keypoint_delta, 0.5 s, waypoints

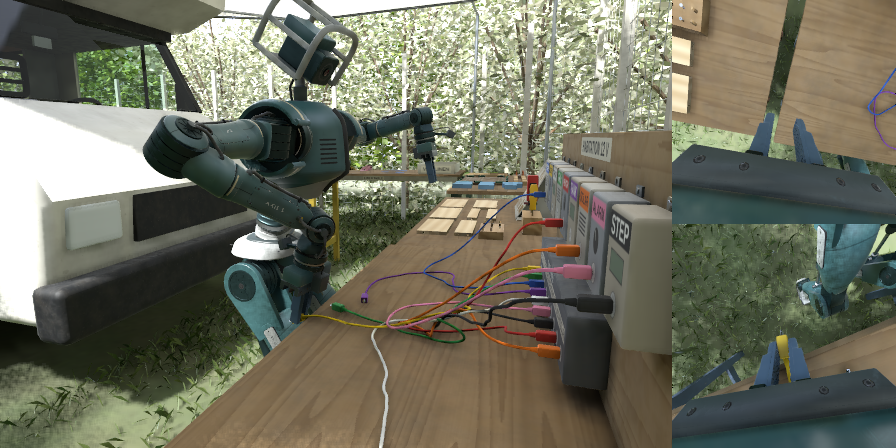R -86 368 926, -21 97 15, 54 -1 84, 14. L 321 137 1535, 19 98 -7, -34 0 -94, 28. Base. Camera 368, 0 18 98, 100 2 0

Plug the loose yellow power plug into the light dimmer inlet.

R575389501501487569499487533 L500500500 B500500500
